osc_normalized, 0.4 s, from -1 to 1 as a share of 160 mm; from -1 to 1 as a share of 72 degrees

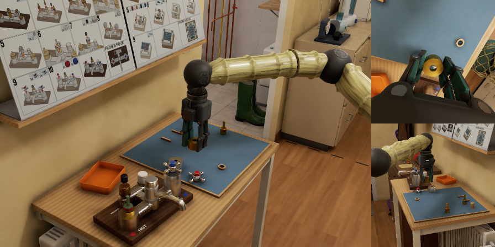R 798 -339 114, 0 1 -100, -94 35 0, 39. Base. Camera 577 797 781, 19 -87 -46, -97 -23 3

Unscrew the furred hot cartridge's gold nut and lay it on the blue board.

[-0.065, -0.195, -0.430, -0.003, 0.001, -0.353, 0.51, 0.000, 0.000, 0.000]
